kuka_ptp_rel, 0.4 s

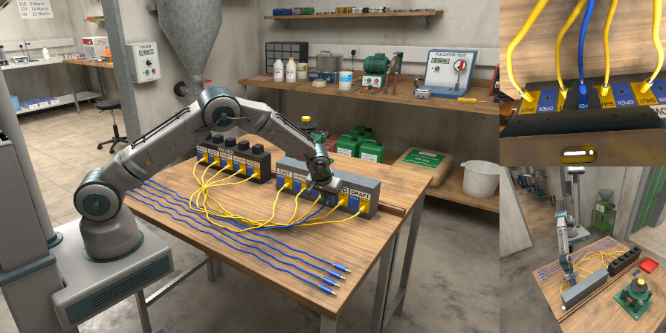R joints 34 53 11 78 16 28 -50, 714 -263 55, 47 7 -88, -14 99 1, 12. Torso joints 492. Base. Camera -186 -860 664, 61 68 -41, 73 -68 -4

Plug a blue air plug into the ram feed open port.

PTP_REL {A1 -1.82, A2 2.89, A3 -0.71, A4 -5.68, A5 -0.32, A6 2.27, A7 1.67}
GRIP(0.3)
SET_base({forward -0.1, left 0.0, turn_left -0.05})
